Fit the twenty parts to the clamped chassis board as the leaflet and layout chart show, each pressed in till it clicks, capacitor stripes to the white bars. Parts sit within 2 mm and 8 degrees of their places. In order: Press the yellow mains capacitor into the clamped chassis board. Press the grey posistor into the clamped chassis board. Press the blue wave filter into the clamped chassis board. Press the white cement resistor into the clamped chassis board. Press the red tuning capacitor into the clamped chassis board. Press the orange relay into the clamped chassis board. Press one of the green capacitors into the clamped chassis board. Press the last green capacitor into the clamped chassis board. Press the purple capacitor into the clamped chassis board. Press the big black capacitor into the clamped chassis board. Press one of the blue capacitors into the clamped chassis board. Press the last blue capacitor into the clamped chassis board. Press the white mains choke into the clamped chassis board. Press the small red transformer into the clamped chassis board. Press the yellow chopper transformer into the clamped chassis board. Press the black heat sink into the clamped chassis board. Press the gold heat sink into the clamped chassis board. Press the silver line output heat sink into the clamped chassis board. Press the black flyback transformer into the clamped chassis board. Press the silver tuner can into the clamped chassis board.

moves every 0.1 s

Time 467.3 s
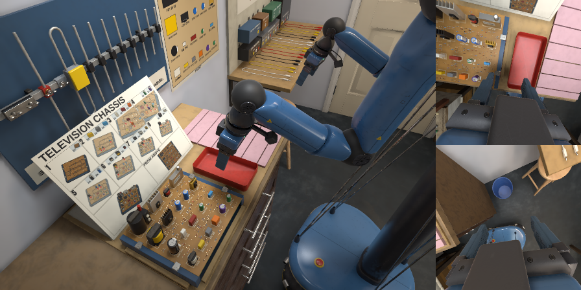C543 R583649507477596519564500577094e661622459 L497638383477597512547500588061e580621375

done
